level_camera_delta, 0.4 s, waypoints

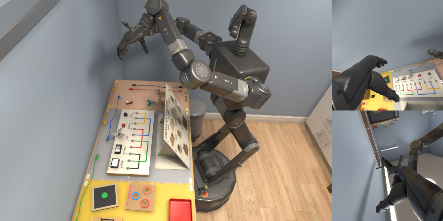R -174 520 1087, -67 -59 -46, 43 20 -88, 72, tips 15 -12 123, 15 105 124, 6 44 75, -10 40 66, -21 38 60. L -125 541 901, 0 100 0, 96 0 29, 96, tips 15 12 123, 21 -106 124, 4 -106 125, -13 -107 122, -28 -104 102. Base. Camera 1118, 2 70 71, 100 -4 0

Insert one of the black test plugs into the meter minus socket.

R454653530472513385499t500500500i500500501m500500500r500500501l500500500 L500500500 B500500500
